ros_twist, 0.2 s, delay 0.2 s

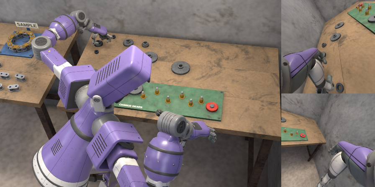R 320 -364 307, 0 0 -100, 100 0 0, 96, tips 15 -12 123, 21 106 124, 4 106 125, -13 107 122. L 346 600 59, 0 0 -100, -95 31 0, 26, tips 17 -19 107, 16 -75 107, 6 -44 74, -10 -40 66. Base. Camera -134 -956 1390, 27 61 -74, 88 -47 -6

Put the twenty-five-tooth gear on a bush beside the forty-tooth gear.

right_twist: {linear: {x: 0.000, y: 0.000, z: 0.000}, angular: {x: 0.00, y: 0.00, z: 0.00}}
right_gripper: {position: 0.096}
right_thumb: {thumb_x: 0.000, thumb_y: 0.000, thumb_z: 0.000}
right_index: {index_x: 0.000, index_y: 0.000, index_z: 0.000}
right_middle: {middle_x: 0.000, middle_y: 0.000, middle_z: 0.000}
right_ring: {ring_x: 0.000, ring_y: 0.000, ring_z: 0.000}
left_twist: {linear: {x: -0.004, y: 0.109, z: -0.077}, angular: {x: 0.00, y: 0.01, z: 0.20}}
left_gripper: {position: 0.026}
left_thumb: {thumb_x: 0.000, thumb_y: 0.000, thumb_z: 0.000}
left_index: {index_x: 0.000, index_y: 0.000, index_z: 0.000}
left_middle: {middle_x: 0.000, middle_y: 0.000, middle_z: 0.000}
left_ring: {ring_x: 0.000, ring_y: 0.000, ring_z: 0.000}
cmd_vel: {linear: {x: 0.000, y: 0.000}, angular: {z: 0.00}}
